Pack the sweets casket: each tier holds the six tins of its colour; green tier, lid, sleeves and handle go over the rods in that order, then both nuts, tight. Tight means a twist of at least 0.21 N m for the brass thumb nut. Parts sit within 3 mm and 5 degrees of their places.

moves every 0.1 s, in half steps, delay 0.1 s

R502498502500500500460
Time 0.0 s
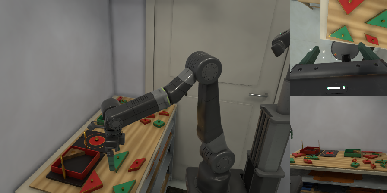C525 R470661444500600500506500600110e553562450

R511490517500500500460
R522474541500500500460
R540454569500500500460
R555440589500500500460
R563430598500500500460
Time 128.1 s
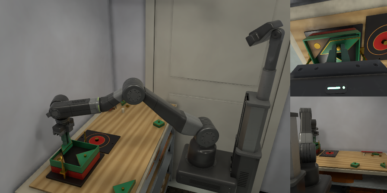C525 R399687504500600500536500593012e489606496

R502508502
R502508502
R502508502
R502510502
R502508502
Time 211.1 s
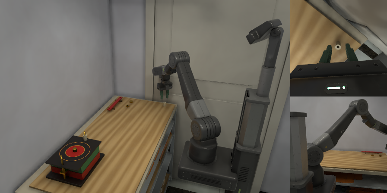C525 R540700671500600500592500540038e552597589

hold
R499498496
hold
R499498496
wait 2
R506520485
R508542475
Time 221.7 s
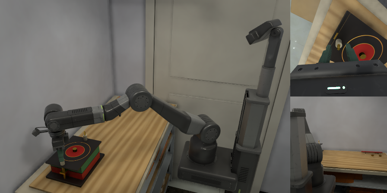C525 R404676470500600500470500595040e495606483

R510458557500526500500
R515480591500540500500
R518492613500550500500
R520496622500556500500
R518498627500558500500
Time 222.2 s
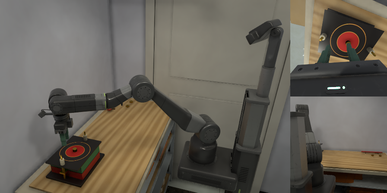C525 R407669491500600500503500600044e499597495

R518498625500558500500
R520498624500556500500
R520498624500556500500
R518500627500558500500
R518502627500558500500
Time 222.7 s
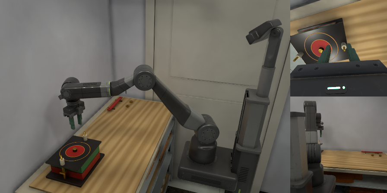C525 R411669525500600499555500583044e501593512

R520506624502556500500
R520510622502556500500
R518516623500556500500
R518524623500556500500
R517536619502554500500
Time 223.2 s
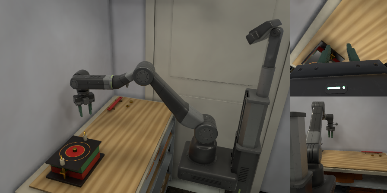C525 R416672560500600499591500542044e500596529

R517542615502554502500
R518552611500552502500
R518560607500550500500
R515566605500548500500
R514564597502544500500
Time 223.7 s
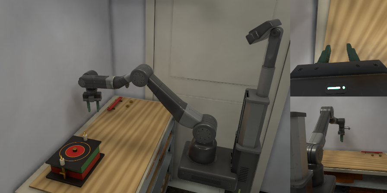C525 R420687591500600499600500493044e496608546

R514552579502536500500
R510536553502526502500
R506516525500512502500
hold
hold
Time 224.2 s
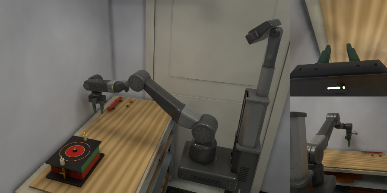C525 R422697607500600499595500469044e495616553

hold
hold
hold
R499498494
hold
hold
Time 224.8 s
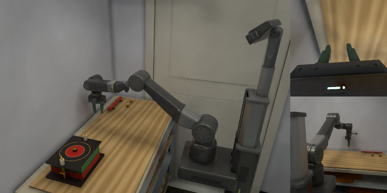C525 R422697606500600500595500469044e495616553

hold
B500498500
B500490500
B500477500
R505500503 B500464499
B500453499
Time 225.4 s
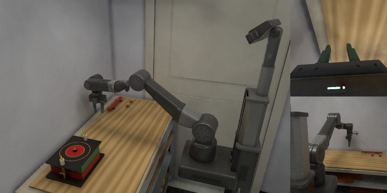C525 R424697612500600500595500469044e498616562

B500446499
B500441499
B500439499
B500440499
B500445499
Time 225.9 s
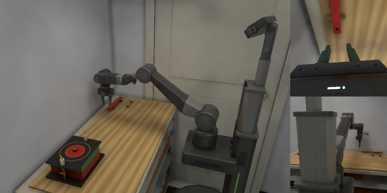C525 R434697643500600500595500469044e508616592

B500452499
B500462499
B500474500
B500488500
hold
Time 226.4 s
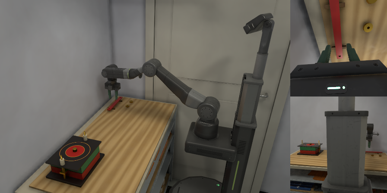C525 R441697664500600499595500468044e514616610

hold
hold
hold
hold
hold
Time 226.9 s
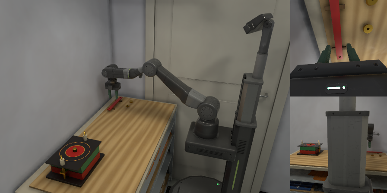C525 R441697663500600500595500468044e514616610

R500516498
R500536498
R500548498
R500548498
R500542498
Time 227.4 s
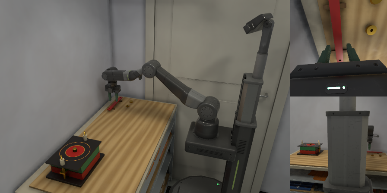C525 R441706663500600500595500468044e512620610

R500534498
R502518498
hold
hold
R500498500502500500460
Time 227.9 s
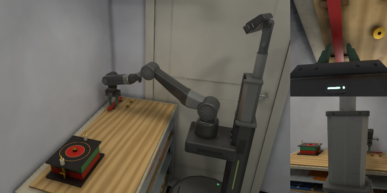C525 R441712663500600500595500468044e511622611

R500498500502500500460
R502498498500500500460
hold
R502498498500500500464
hold
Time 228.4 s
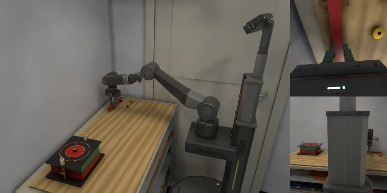C525 R441712663500600500595500468025e511622611

hold
hold
R502498500
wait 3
R503466490500494500500
R505430479500486500500
R507402465500478500500
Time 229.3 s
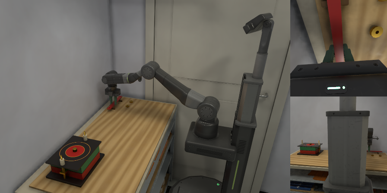C525 R441705661500600500596500473025e512617609

R509394454500472500500
R511388448500468500500
R511388448500466500500
R511390448500466498500
R510390446500468498500
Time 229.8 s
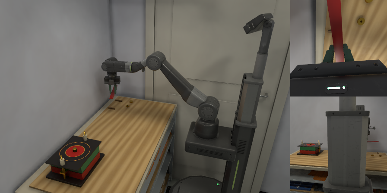C525 R443675648500600500600500503025e521599599

R510390446500466500500
R510390446500464500500
R508392442500462500500
R507394438500460498500
R506398430500456498500
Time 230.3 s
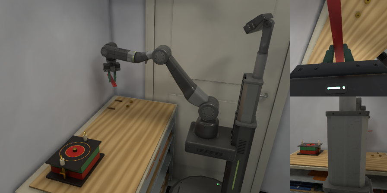C525 R445645632500600501593500538025e528588589

R505404424500450500500
R502412417498442500500
R499420411498436500500
R492438402500428500500
R489458397500424500500
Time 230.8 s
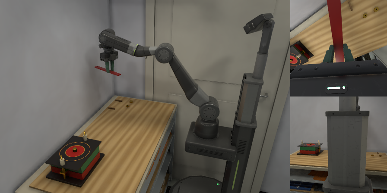C525 R445622609500600500556500583025e530584578

R484480393500422500500
R482498393500420500500
R478520394500418500500
R477536396500418500500
R477552400500424500500
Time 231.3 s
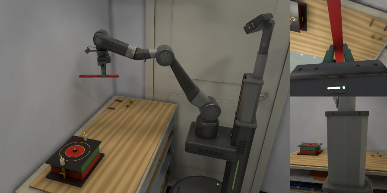C525 R439624579500600501483499598025e528585565

R478566404498428500500
R479576412498434500500
R478582418500440500500
R479586424500444502500
R479590426498446502500
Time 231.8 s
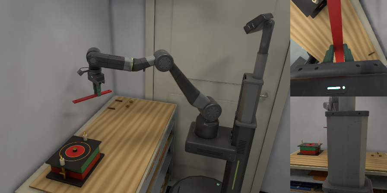C525 R432646555500600501429500570025e525589554

R482590430498448500500
R482590434500450500500
R484576444500458502500
R488556457500468502500
R497528476498482500500
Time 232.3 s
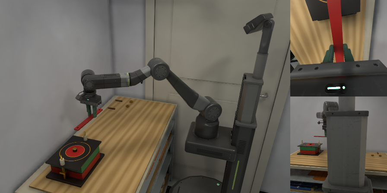C525 R427668538500600501406500534025e519598546

R501508494
hold
hold
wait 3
R505496503
hold
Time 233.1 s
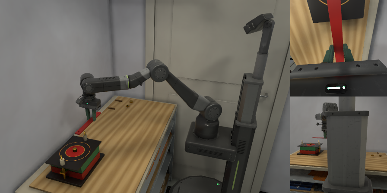C525 R427670537500600500405500532025e518598545

hold
R502498502
hold
B500504500
B500515500
B500530500
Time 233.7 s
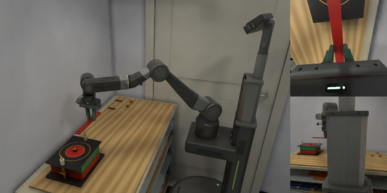C525 R426669536500600499405500532025e517598543

B500544499
R501500496502500500500 B500552499
B501554499
B501551500
B500542500
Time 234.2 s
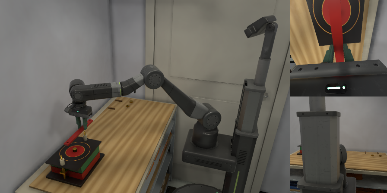C525 R417670510500600500405500532025e508598518

B500529500
B500514500
hold
hold
hold
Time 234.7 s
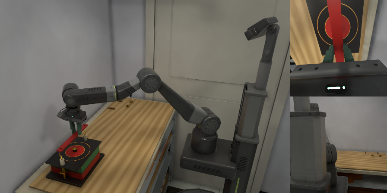C525 R415669503500600500405500532025e506598511

hold
hold
hold
hold
R501512494
R499524490
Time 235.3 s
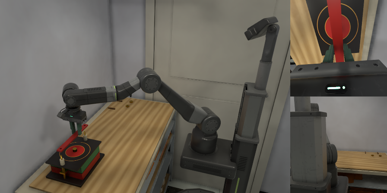C525 R414671502500600500405500532025e506599510

R499520492
hold
hold
hold
R502500502
R504504501498500502500
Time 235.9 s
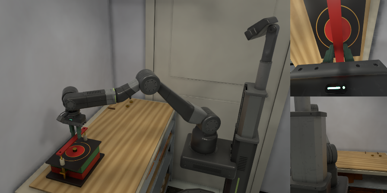C525 R414674501500600500405500532025e505600509

R504508501
R502508502
R502508502
R502508502
R502506502
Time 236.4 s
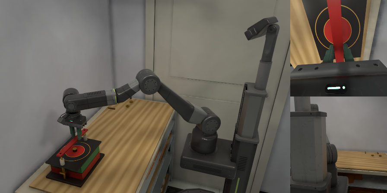C525 R414676501500600500405500532025e505599509

R502508502
R504508499
hold
R502498502
hold
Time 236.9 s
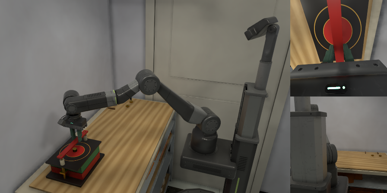C525 R414678501500600500405500532025e505600509

R502498502
R502502500
R502516500
R502526500500498500500
R502518502
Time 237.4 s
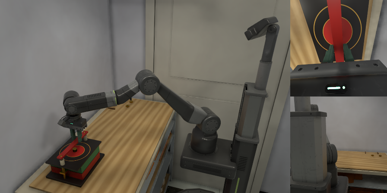C525 R414681501500600500405500532025e504601509

hold
hold
R502502502500500500521
hold
hold
hold
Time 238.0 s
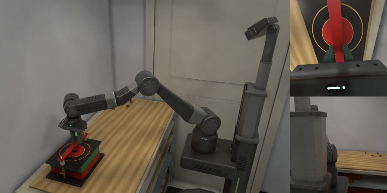C525 R414683501500600500405500531035e504601509

hold
hold
R504490501
R505470503500502500500
R506450515500506500503
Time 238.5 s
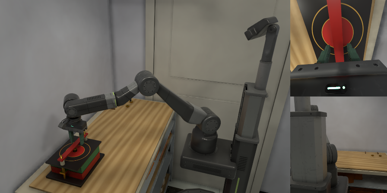C525 R414682501500600500405500531046e504600509

R518448552500516500500
R531458590500528500500
R542470619500538500495
R543480629500542500500
R543486625500542500500
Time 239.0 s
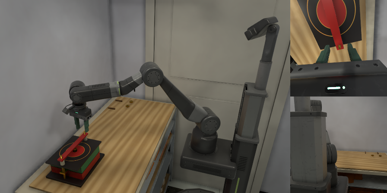C525 R421671522500600500415500553049e512589522

R542490619500540500505
R541492617500538500500
R539494618500538500500
R539496618502538500500
R541498617502538500500
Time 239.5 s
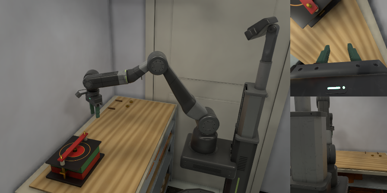C525 R431669555499600499441500581044e519583537

R541498617500538500500
R539498618500538500500
R539500616500538500500
R539502616502538500500
R539504616502538500500
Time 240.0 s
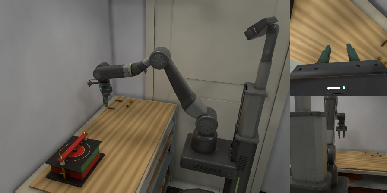C525 R442669588499600499474500597044e522582551

R539506616500538500500
R539512616500538498500
R539514614500538500500
R539518614502538500500
R541522613502538500500
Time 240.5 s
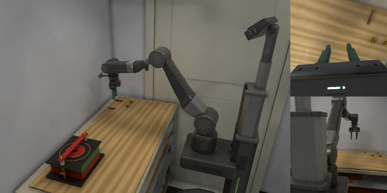C525 R452672620499600499511501599044e522587567

R538528610500538500500
R536532608500536500500
R536540608502536500500
R536546606502536500500
R535550604500534500500
